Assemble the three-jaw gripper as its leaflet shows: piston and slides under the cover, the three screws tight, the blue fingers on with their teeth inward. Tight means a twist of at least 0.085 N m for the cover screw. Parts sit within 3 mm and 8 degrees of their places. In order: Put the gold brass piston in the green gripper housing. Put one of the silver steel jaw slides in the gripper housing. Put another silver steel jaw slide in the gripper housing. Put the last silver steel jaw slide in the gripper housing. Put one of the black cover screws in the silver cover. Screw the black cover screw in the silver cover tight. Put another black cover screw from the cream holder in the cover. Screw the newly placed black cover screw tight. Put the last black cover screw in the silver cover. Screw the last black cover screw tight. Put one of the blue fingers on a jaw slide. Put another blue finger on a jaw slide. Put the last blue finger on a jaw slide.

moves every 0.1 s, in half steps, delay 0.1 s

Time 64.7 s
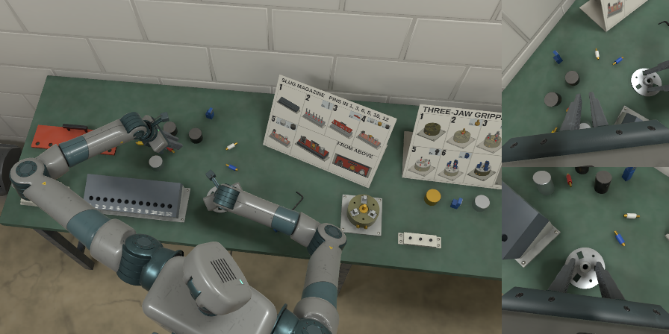C564 R449957436481591538590500543050e538910376 L413933478536591522553500415019e324855411

hold
R501498498
hold
R501498498502500501460
R501498498502500501460
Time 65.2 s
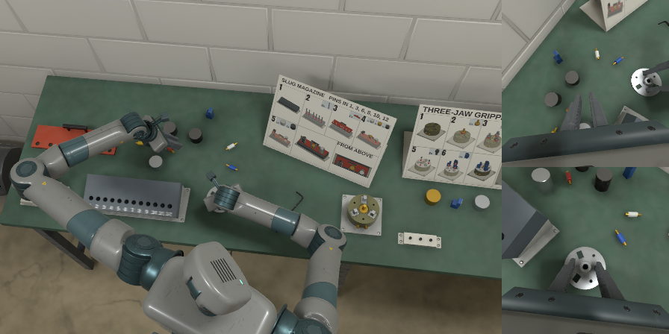C564 R449957436481590538590500543039e538910375 L413933478536591522553500415019e324855411

R501498496500500500460
hold
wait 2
R501470498
R505442498500502500500
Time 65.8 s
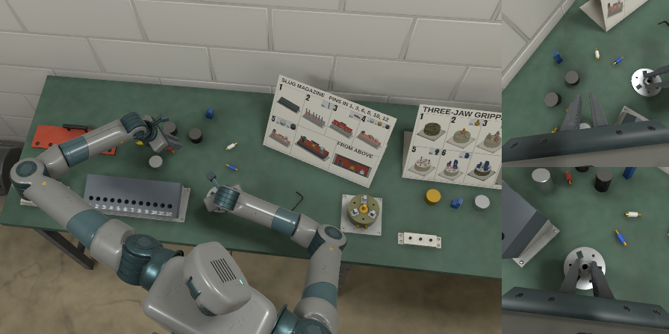C564 R449956436481591538590500543027e538910376 L413933478536591522553500415019e324855411

R520414497500508500500
R544408490500516500500
R579422488500524500500 L501496496
R605442484500528500500e572474494
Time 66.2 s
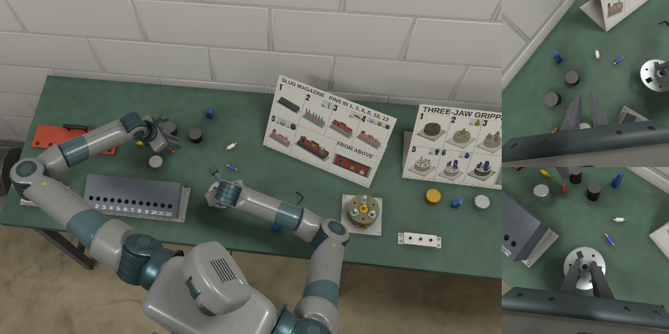C564 R456942436484590540593500536027e542905378 L413933478536591522553500415019e324855411

R623462482500530500500e591468488
R629470482500530500500e594472480
R630474480500532500500e597466477
R630474480500532500500e598458475
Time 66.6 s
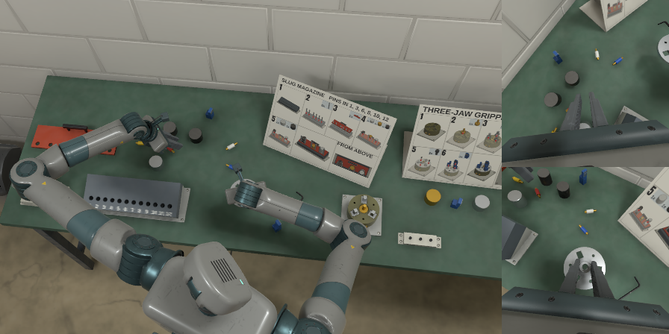C564 R478936433491590542598501518027e559900375 L413933478536591522553500415019e324855411

R631474479501532498500e594462470
R631476479498532499500e588470461
R631476479498532499500e590454462
R630476480498532499500e589452458
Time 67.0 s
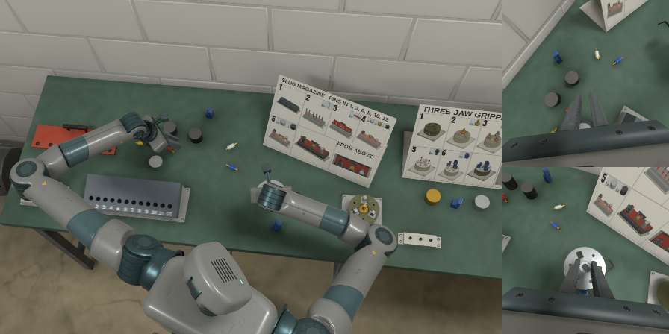C564 R501932429500590543600501498027e576893368 L413933478536591522553500415019e324855411

R630474480501532498500e583460451
R629476478501532498500e575474444
R629474478501532498500
R629474478500530500500
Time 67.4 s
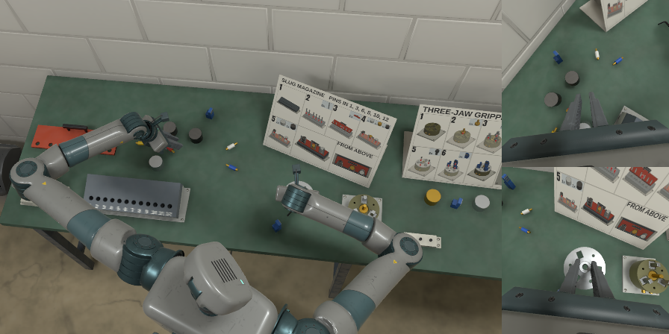C564 R524927426509590542598501479027e591887358 L413933478536591522553500415019e324855411

R629474478500530500500
R629476478500532500500
R629476478501532498500
R629476478501532498500
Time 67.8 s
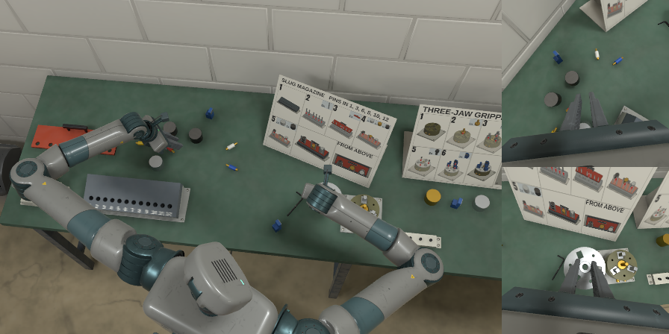C564 R547923423516590540592501460027e602884346 L413933478536591522553500415019e324855411

R629478478501532498500
R626484479500530500500
R604510482500526500500
R577536485500522500500
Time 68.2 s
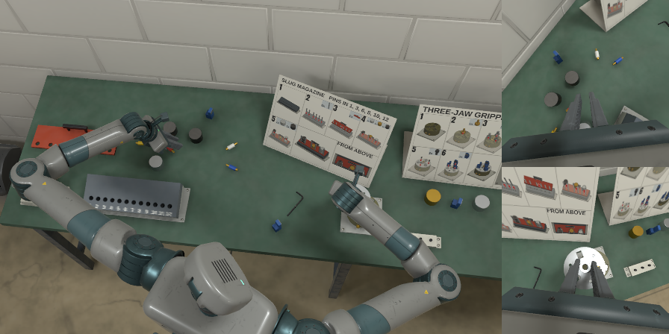C564 R569921419523590536583501444027e609880334 L413933478536591522553500415019e324855411

R544546490501514498500e505514474
R519540494e501512485
R504526495
R499516497
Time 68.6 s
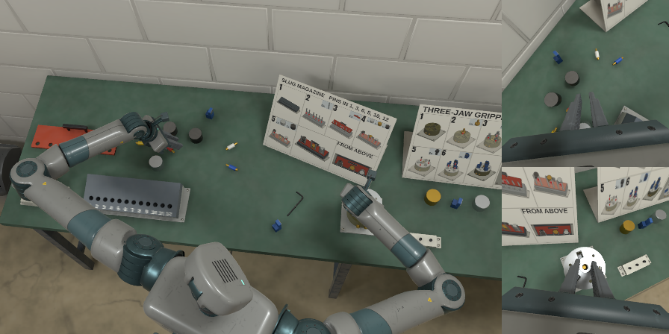C564 R575929419526590534579500439027e610883330 L413933478536591522553500415019e324854411

R499508497
hold
R501500496
R501500496
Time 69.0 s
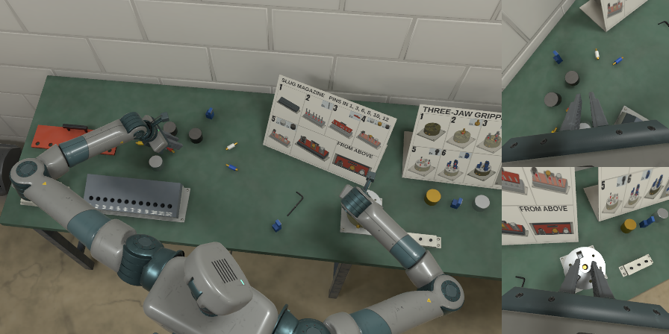C564 R575930419526590534579500439027e610883330 L413933478536591522553500415019e324854411

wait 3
R501500498
R501502498
R501504498
R499504497
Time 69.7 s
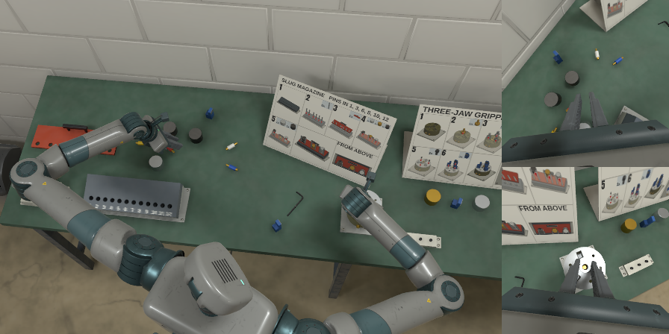C564 R575931419526590534579500439027e610884330 L413933478536591522553500415019e324854411

R499504497
R499506497
R501508496
R501510496
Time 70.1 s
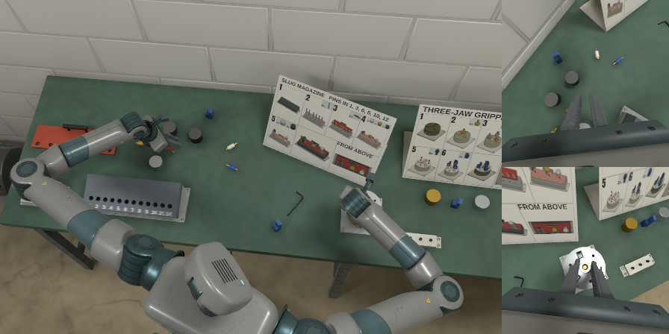C564 R574933419526590534579500439027e609885330 L413933478536591522553500415019e324854411

R501510496
R501512498
R501512498
R501512498
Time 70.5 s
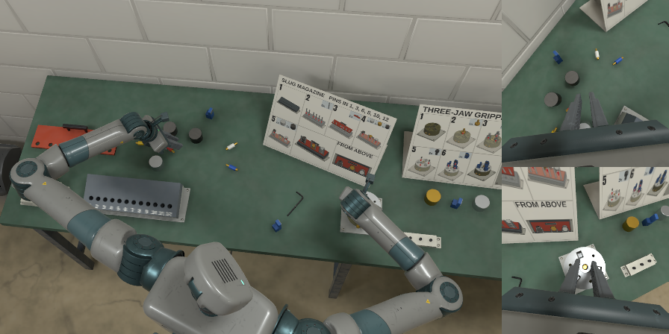C564 R575935419526590534579500439027e609886329 L413933478536591522553500415019e324854411

R501512496
R501512496
R501510496
R501510498
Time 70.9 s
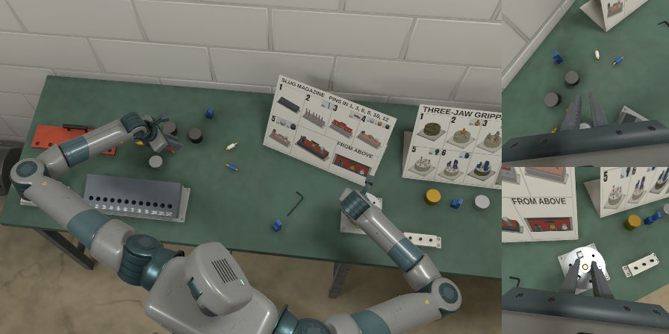C564 R575938419526590534579500439027e609887328 L413933478536591522553500415019e324854411

R499510497
R499512497
hold
R501504496
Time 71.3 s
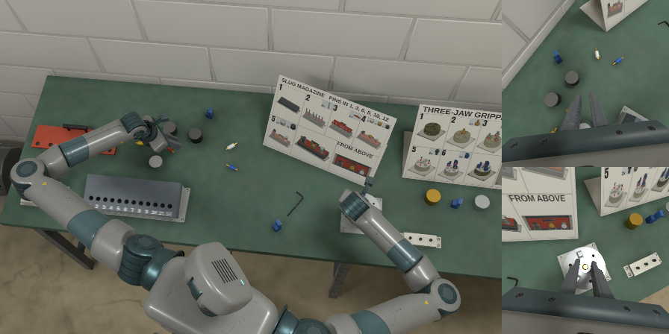C564 R574940419526590534579500439027e608888328 L413933478536591522553500415019e324854411

hold
hold
R501500496500500500514
R501500496500500500505
hold
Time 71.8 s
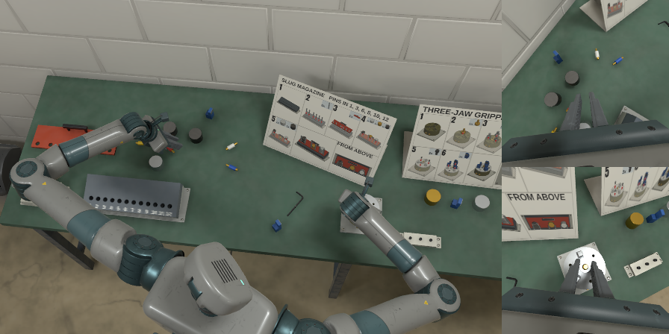C564 R574940419526590534579500439037e608888328 L413933478536591522553500415019e324855411

hold
R499494496
R496484492
R491470488
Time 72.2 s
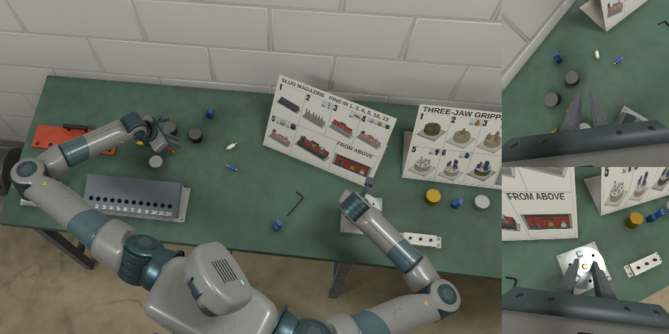C564 R574939418526590534579500439032e608888328 L413933478536591522553500415019e324855411

R489456483
R488454481
R492468487
R496486492
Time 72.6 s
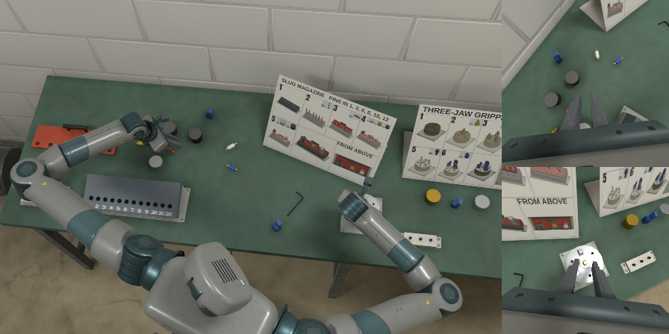C564 R572932416526590535579500439032e609886329 L413933478536591522553500415019e324854411

R499496496
hold
hold
R529496489495500502492
R558494480491500507500
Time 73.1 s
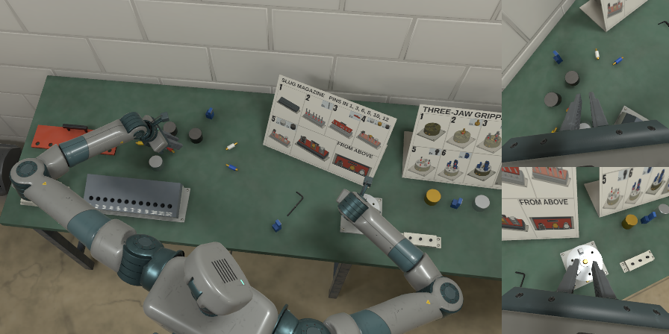C564 R572932415526590534579500439030e610885328 L413933478536591522553500415019e324855411

R593490472486498510500
R612488466485496514500
R622486461482496515500
R627486460482496515500e530450445
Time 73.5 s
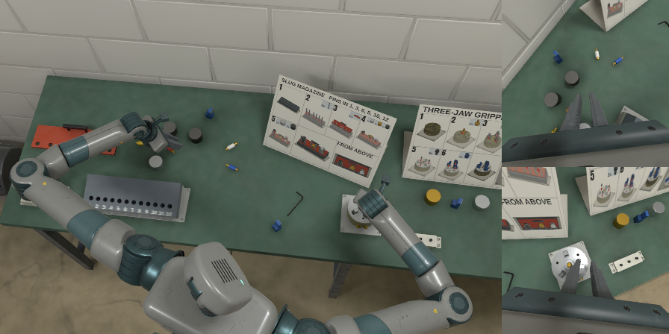C564 R589931411520595526580500440024e616878317 L413933478536591522553500415019e324854411

R627490460480496514500e523456459
R627496460480496514500
R626506462480496514500
R622520461481496512500
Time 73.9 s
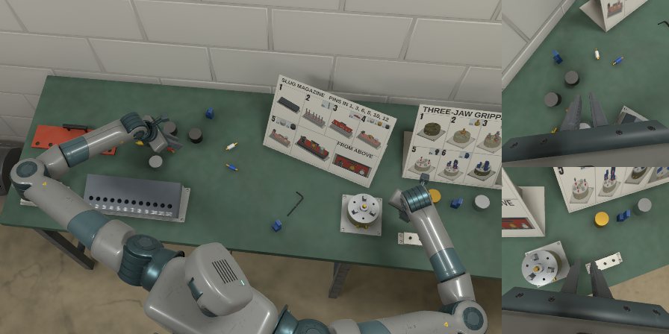C564 R611930404510598514582500442024e619872310 L413933478536591523553500415019e324855411

R608540466483496511500
R587556469484498509500
R555558477487498508500
R528550487490498505500
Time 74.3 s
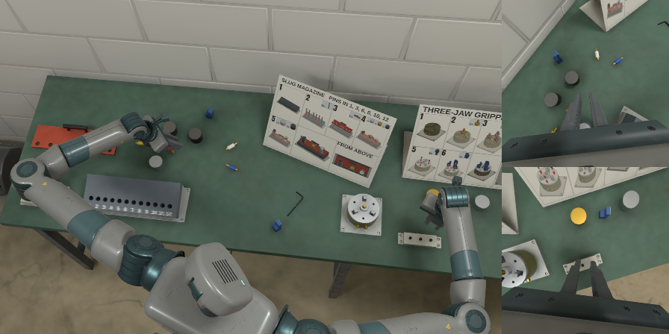C564 R630937398502600504583501444024e619872312 L413933478536591523553500415019e324855411

R508532494
R501518496
R499508497
R499504497500500500500
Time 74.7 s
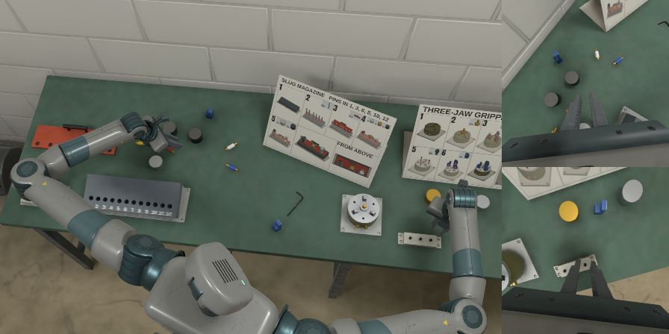C564 R632943398500600500583500445024e618874313 L413933478536591522553500415019e324855411

R501502498
hold
hold
hold
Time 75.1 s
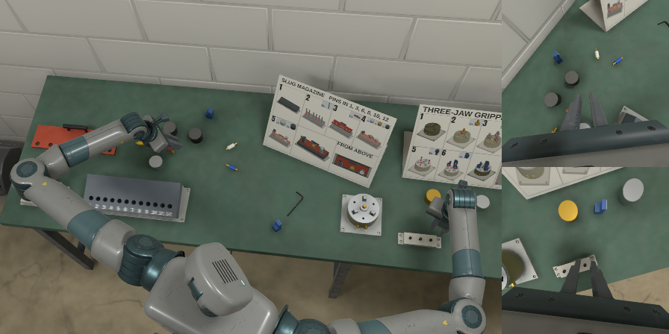C564 R632944398500600500583500445024e618874313 L413933478536591522553500415019e324855411

hold
hold
R499498497
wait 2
R494522487
R490544480
R488556474
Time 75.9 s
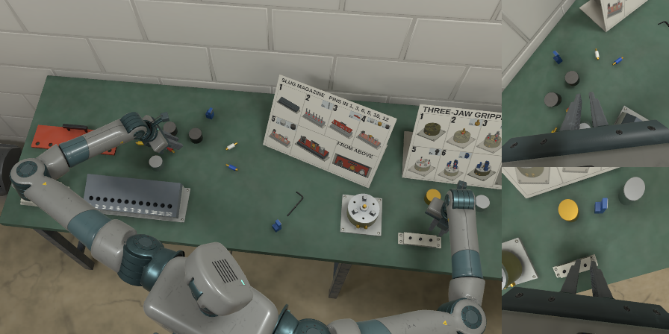C564 R631947396500600500583500445024e618876312 L413933478536591522553500415019e324855411

R489550477
R490540480
R492530487
R494518492
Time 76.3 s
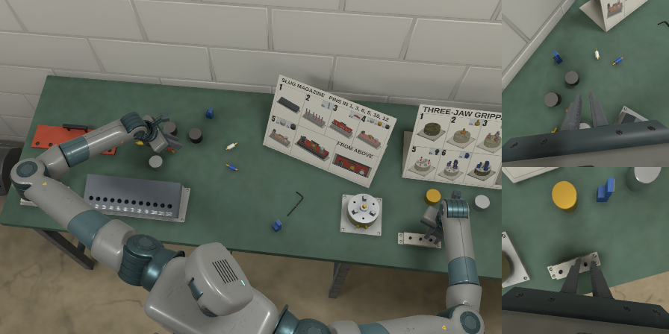C564 R629955393500600500583500445024e617879309 L413933478536591523553500415019e324855411

hold
R499500497
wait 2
R499498497500500500476
hold
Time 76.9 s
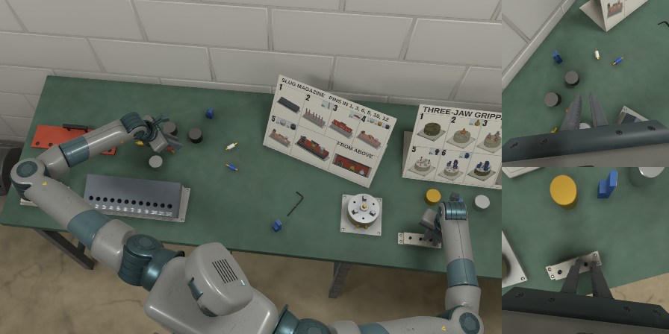C564 R629956393500600500583500445024e617879308 L413933478536591523553500415019e324855411

hold
hold
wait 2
R500470500
R498438499
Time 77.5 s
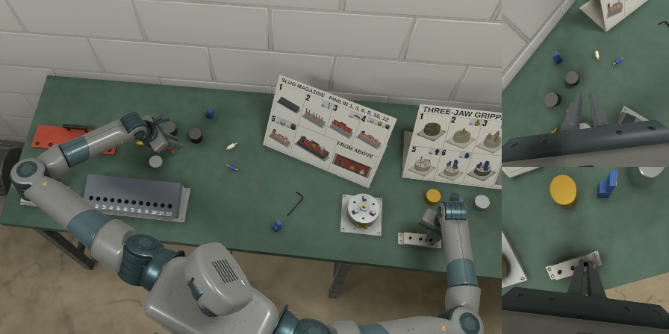C564 R629956392500600500583500445009e618879308 L413933478536591522553500415019e324855411

R493404502500498500500
R480390508
R453402526498494499500
R421426544498492499500
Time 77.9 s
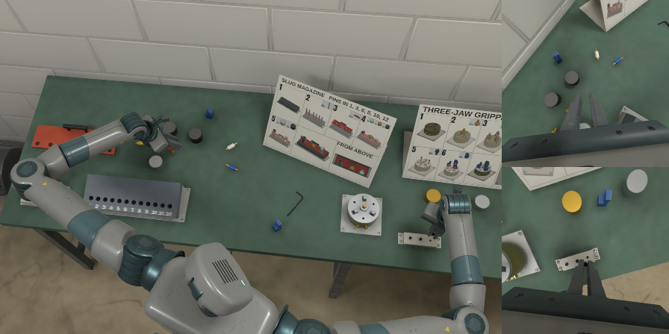C564 R626938394500600500584500446009e619872309 L413933478536591523553500415019e324855411

R399450557500490500500
R390464565500490500500
R387470566499490502500
R385472565499490502500
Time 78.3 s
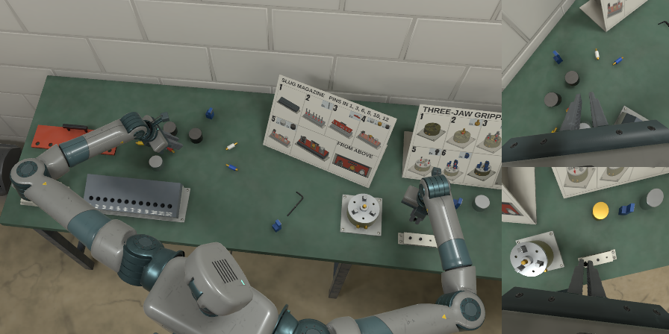C564 R607931406501600500587499452009e616872322 L413933478536591522553500415019e324855411

R386474563500490500500
R389482562502490501500
R405504553502490501500
R424532541501492503500
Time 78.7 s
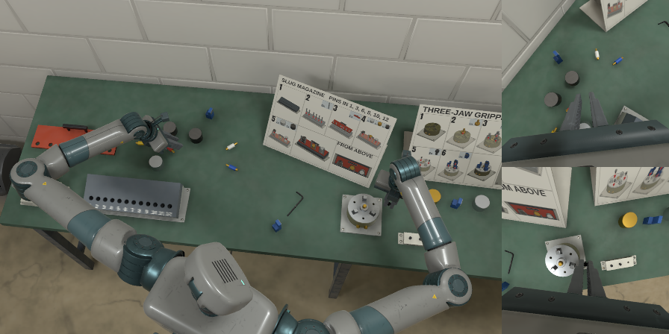C564 R587928417501600500590499457009e610874336 L413933478536591522553500415019e324855411

R456544523
R482544508
R497530501
R501518498
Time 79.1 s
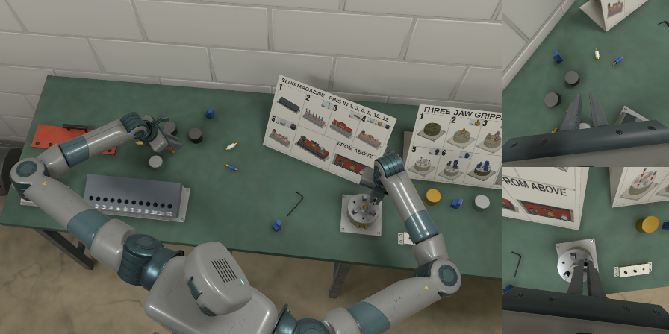C564 R582935421500600500591500459009e607878340 L413933478536591522553500415019e324855411

R499508496
R499504496
hold
hold
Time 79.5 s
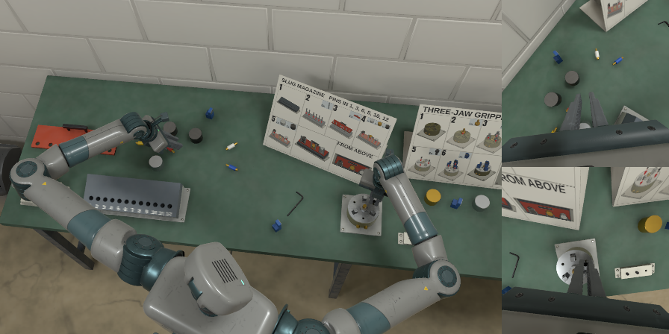C564 R582937421500600500591500459009e607879340 L413933478536591522553500415019e324855410

hold
hold
hold
R503498497
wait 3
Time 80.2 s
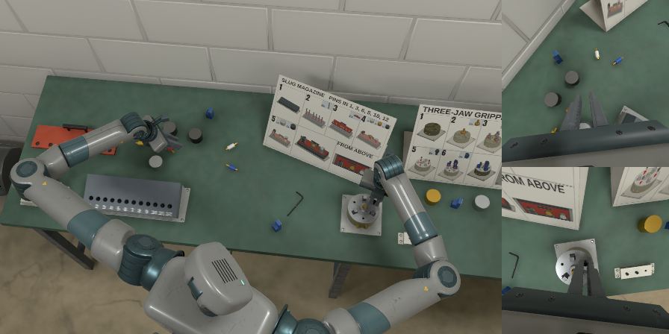C564 R582937421500600500591500459009e607878339 L413933478536591522553500415019e324855411

R501500498
R501504498499500497500
R503506499
R503506499
R503506499
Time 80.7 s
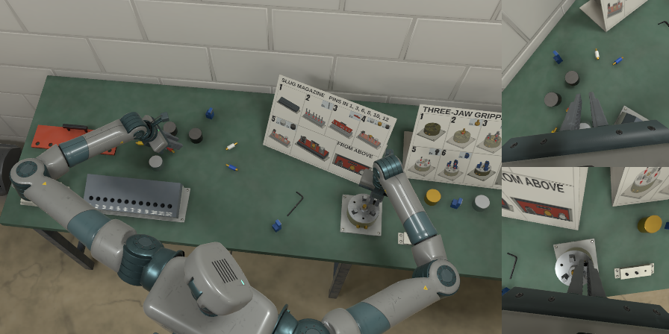C564 R582938421501600499591499459009e607879340 L413933478536591522553500415019e324855411

R501508496
R501510496
R501512496
R501512498
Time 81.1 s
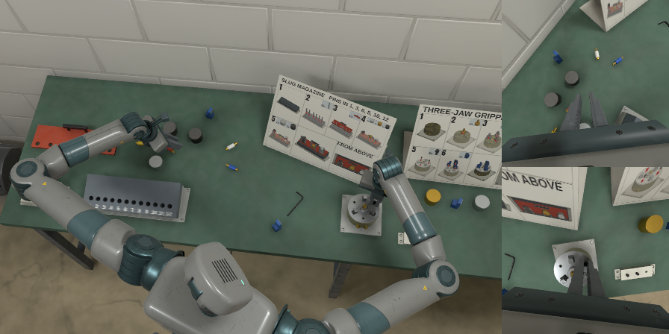C564 R582939421501600499591499459009e607880340 L413933478536591522553500415019e324855411

R501514498
R501512498
R501510498
R501498498
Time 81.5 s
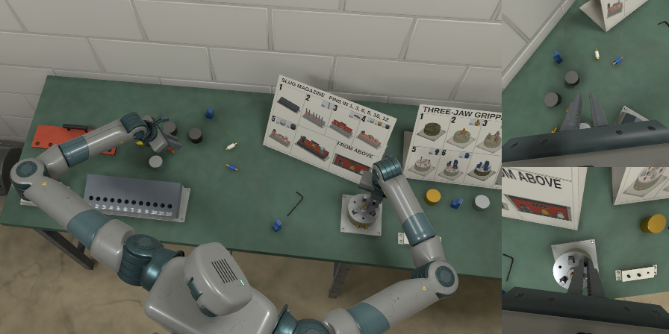C564 R582941421501600500591499459009e607880340 L413933478536591523553500415019e324855411

hold
hold
hold
hold
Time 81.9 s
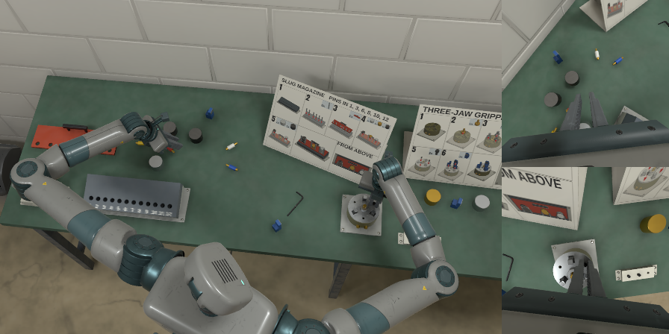C564 R582941421501600499591499459009e607880340 L413933478536591522553500415019e324855411

hold
R501500498502538501500
R501500498502576501500
R501500498502604501500
R500500500503610499500
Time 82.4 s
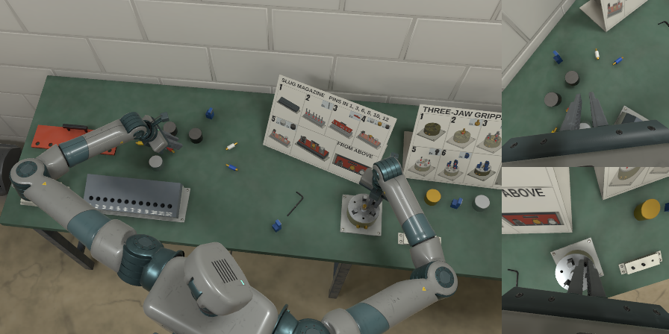C564 R582941421500600500570499429009e606882340 L413933478536591522553500415019e324855411

R500500500501612498500
R500500500501612498500
R500500500502612501500
R500500500502612501500e492512504
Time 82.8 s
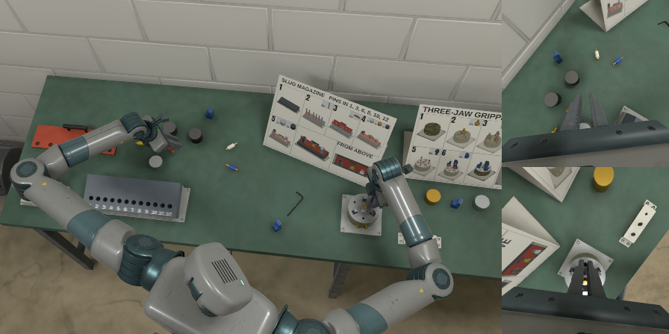C564 R582941421501600499508499400009e604886340 L413933478536591522553500415019e324855411

R500500500502612501500e497502503
R500500500503612499500
R500500500503612499500
R500500500503606499500
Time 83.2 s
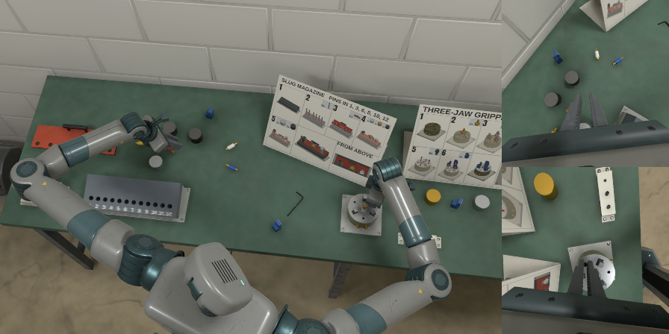C564 R582941421501600500442500418009e603888340 L413933478536591522553500415019e324855411

R500500500502574501500
hold
hold
R500500500500502500500
